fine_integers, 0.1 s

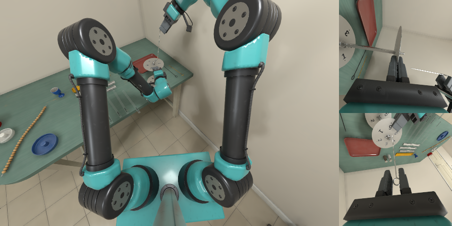R 718 -33 373, 3 62 -78, -90 36 26, 18. L 662 35 166, 97 23 -1, 1 0 100, 1. Camera 37 -5 664, 50 -4 -86, -8 -100 0
71755,-3285,37272,-13946,22650,7730,1806,66238,3499,16627,10922,13834,13719,98

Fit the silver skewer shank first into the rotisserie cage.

71942,-3130,36823,-15623,21827,6387,0,66237,3499,16700,10867,13758,13768,0
